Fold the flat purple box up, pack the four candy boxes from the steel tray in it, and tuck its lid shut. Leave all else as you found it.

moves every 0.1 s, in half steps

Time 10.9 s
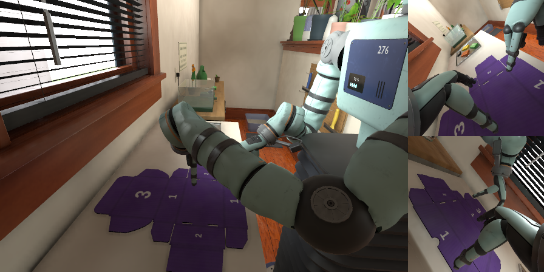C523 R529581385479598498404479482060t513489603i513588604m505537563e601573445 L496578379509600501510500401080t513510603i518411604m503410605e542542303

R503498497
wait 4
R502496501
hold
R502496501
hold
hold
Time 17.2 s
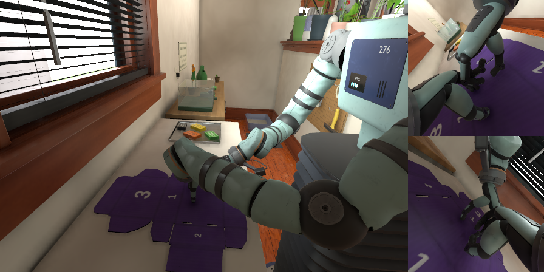C523 R506595385465593494408464483007t514525590i515552591m505537562e586568452 L496598382507600501509501400045t512487604i518431605m504427604e546549310

R524478497503500489500i499505501m500500501 Lm500502501
R538472495504500484500t500495500i499507500
R550482493504500484500
R557482508502502485500t499495500i499505500e535512498
R555468537502504485500t499491501i499508500e540508513
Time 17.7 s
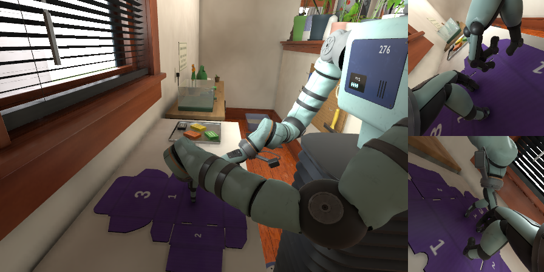C523 R517590385476597496404476483016t514519590i514560591m505536563e592571450 L496598382508600501509500400046t512487604i518430605m504427604e546549310

R559468563504506484500t497491501i499509500e552508526
R567482576503506482500e565504535
R570498579503506482500t499497500e572500543
R568506580504506484500t501499500i500501500e573494549
R556528575504506484500e564486552
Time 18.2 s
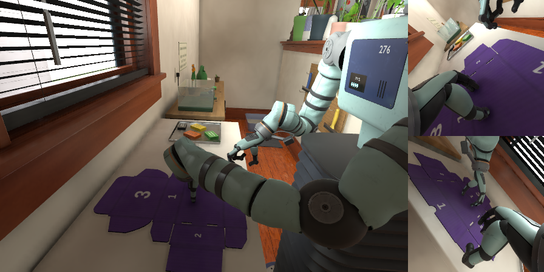C523 R536587404491600498401491487029t512511591i513569591m505536563e609571461 L496598382508600501509500400046t512487604i518430606m504427604e546549310

R533558565503506482500e545482551
R512558546502506487500e524484537
R503530522502504493500 Li500499500
hold
hold
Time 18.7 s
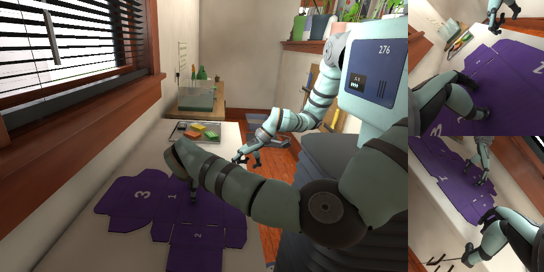C523 R541597415500600499400500491029t513511591i513569591m505536563e616568469 L496598382507600501509500400046t512487604i518430605m503427604e546549310

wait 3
R499500496
hold
hold
R498498499
hold
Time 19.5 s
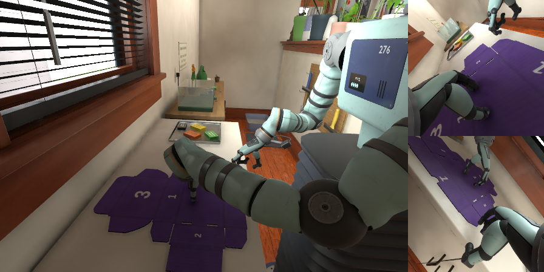C523 R541597415500600500400500491029t513511591i513569591m505536563e615568468 L496598382507600501509500400046t512487604i518430605m503427604e546549310

R497492497500498500500t500503499i500497500
R496460489499496504500t500504499m500500499
R492428475499496509500t501509499i501493499m500500498
R482440447499496511500t500501500i500499500m500500499
R471470419500494513500e453518441
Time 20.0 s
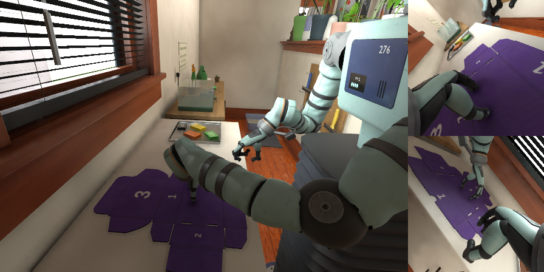C523 R538586406493600499401493488022t513516590i513564591m505537561e612570462 L496598382507600501509500400046t511487604i518430605m503427604e546549310

R467488406500494513500m500500501e448514440
R467496406499496511500t500498500e451510442
R470512409497494511500
R474532420498494513500
R483560451499496511500
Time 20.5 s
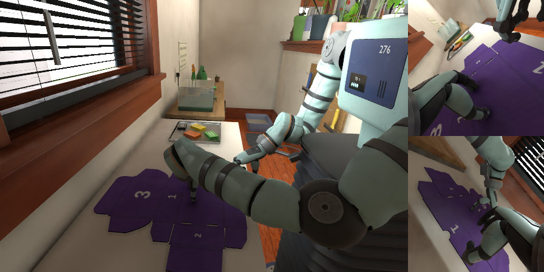C523 R530590383482598498403482483025t513514590i513566591m505537562e599573448 L496598382508600501509500400046t512487604i518429605m504427604e546549310

R494578481498496507500e492496523
R499554496e495496525
R499520502
hold
R500500500
hold
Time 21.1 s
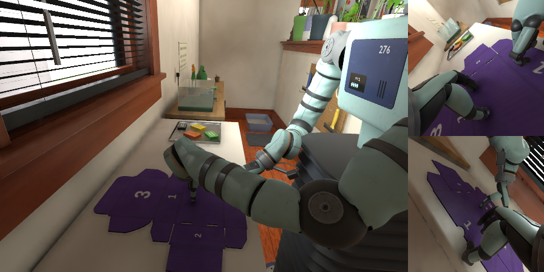C523 R529600382480598497404479482025t513514590i513566591m505537562e598572451 L496598382508600501509500400046t512487604i518429605m504427604e546549310

hold
hold
R500500500
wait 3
R498510499
R493520498
R481514500498502501500 L508524491
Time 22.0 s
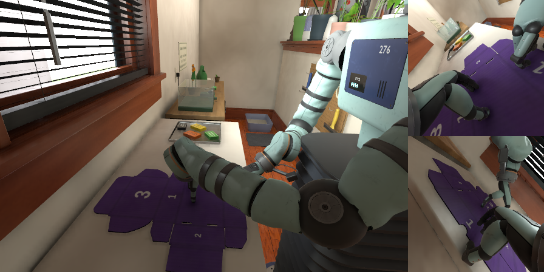C523 R529601382480598496404479482025t513514590i513566591m505537562e598572451 L496598382507600501509500400046t512487604i518429605m503427604e546549310

R470510503 L510524491
R473510502500500500500
R482510501
R484502501
R484488501t498505499
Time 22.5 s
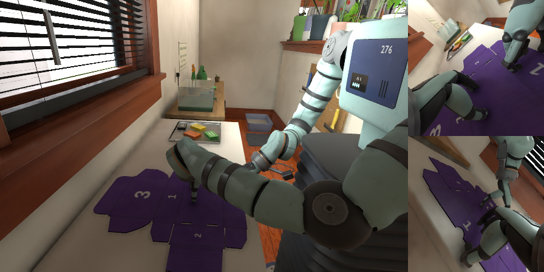C523 R527601382481598496404481482029t515509591i513566591m505537562e596572451 L497598381507600501509500400045t508486604i518429605m503427604e546550309

R479474500
R477464501499500504500t497501500i500497500e483496499 L505524494
R475460501499500511500t498506499i501495499m500500499e481494506
R470460503498500520500t498514497i502489497m500500497
R462472505498500520500t498515497i501492498
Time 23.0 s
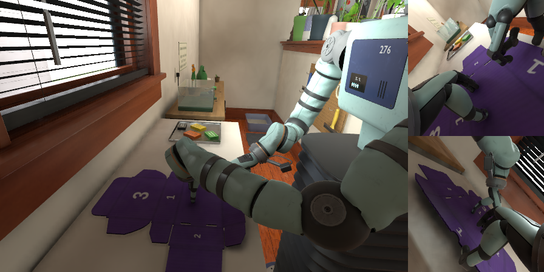C523 R523594382476597495405475482032t516504594i514562591m505537562e594571451 L497598381507600501509500400046t508488604i517429605m503428604e546550309

R457488505496500516500t499511496m500500497
R459492504498500513500t500507497i500495499m500500497
R457496505499500511500t500498500i500499503m500500503
R457504505t500499501
R461512503t501501501i500500502e470488505
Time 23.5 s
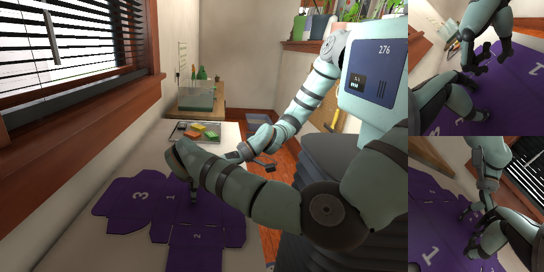C523 R510591384464593494409463483014t514519590i515554591m505536561e587569453 L497598381508600501509500400048t510490604i518429605m503429604e546550309

R470520503
R478522503499500498500t501504500i500499500
R490514501t500502499i500497499
R500502500499500498500t500503499i501496498m500500499
R516484497501500491500i500498499
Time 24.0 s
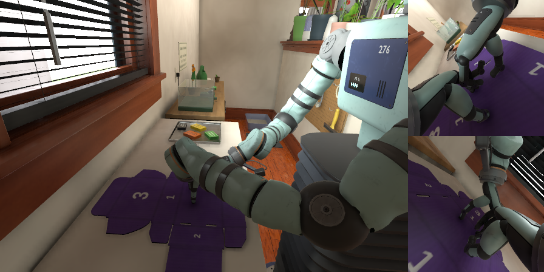C523 R505595384465593493408464483008t515524590i515552591m505536562e584567453 L497598381508600501509500400048t510490604i518429605m503429604e546549309

R530472495504500484500t499499500i499503500m499500500
R544478493504500484500t499495501i498508501m500500501
R554484498504500484500t499497501i499505501
R558476524504502484500t499493501i499508501e536510510
R558466553502504485500t499490500i499511500e543508524
